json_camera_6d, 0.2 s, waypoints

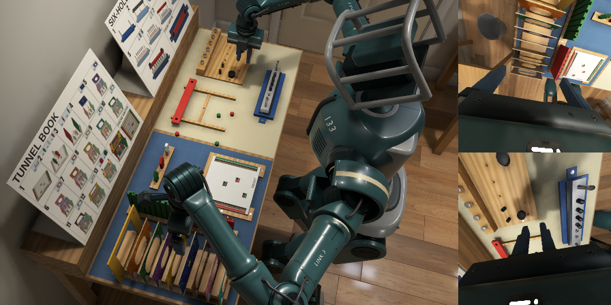R 50 -323 1577, -4 55 83, 96 24 -12, 22. L -93 169 1055, -3 54 84, 26 -81 53, 110. Base. Camera 2067, 4 -54 -84
{"right": {"position": [0.050, -0.323, 1.577], "rotation": [0.268, -0.798, 0.540, 0.963, 0.244, -0.117], "gripper": 0.022}, "left": {"position": [-0.093, 0.169, 1.055], "rotation": [-0.966, -0.231, 0.116, 0.257, -0.808, 0.530], "gripper": 0.110}, "base": [0.000, 0.000, 0.000]}

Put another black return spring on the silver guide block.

{"right": {"position": [0.009, -0.350, 1.595], "rotation": [0.268, -0.798, 0.540, 0.962, 0.251, -0.106], "gripper": 0.022}, "left": {"position": [-0.093, 0.170, 1.056], "rotation": [-0.966, -0.230, 0.117, 0.257, -0.809, 0.529], "gripper": 0.110}, "base": [0.000, 0.000, 0.000]}
